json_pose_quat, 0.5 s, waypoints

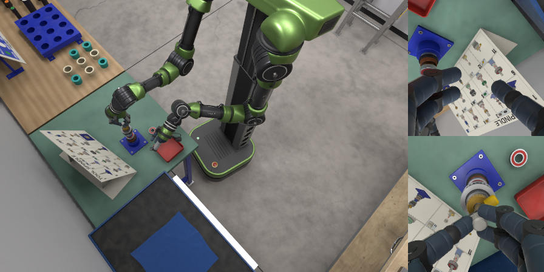R 621 -88 1091, 0 0 -100, -94 34 0, 2, tips 0 -10 144, 12 10 147, -12 7 146. L 537 95 1107, 55 -16 -82, 61 75 26, 32, tips 0 25 146, 12 -24 147, -12 -24 147. Base. Camera 591 595 2257, -23 -33 -92, -86 51 3
{"right": {"position": [0.621, -0.088, 1.091], "rotation": [0.002, -0.576, 0.818, 0.000], "gripper": 0.002, "thumb": [0.000, -0.010, 0.144], "index": [0.012, 0.010, 0.147], "middle": [-0.012, 0.007, 0.146]}, "left": {"position": [0.537, 0.095, 1.107], "rotation": [0.300, 0.355, 0.885, 0.027], "gripper": 0.032, "thumb": [0.000, 0.025, 0.146], "index": [0.012, -0.024, 0.147], "middle": [-0.012, -0.024, 0.147]}, "base": [0.000, 0.000, 0.000]}

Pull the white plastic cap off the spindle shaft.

{"right": {"position": [0.612, -0.105, 1.109], "rotation": [0.002, -0.574, 0.819, 0.000], "gripper": 0.000, "thumb": [0.000, -0.001, 0.140], "index": [0.012, -0.001, 0.142], "middle": [-0.012, 0.001, 0.143]}}
